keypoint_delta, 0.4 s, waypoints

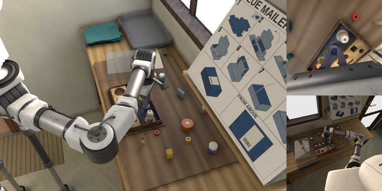R -9 794 750, 0 100 0, -38 0 -92, 20. Base. Camera 877, -2 71 70, 100 3 0

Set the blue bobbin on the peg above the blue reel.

R500508500504499510496499491 B500500500
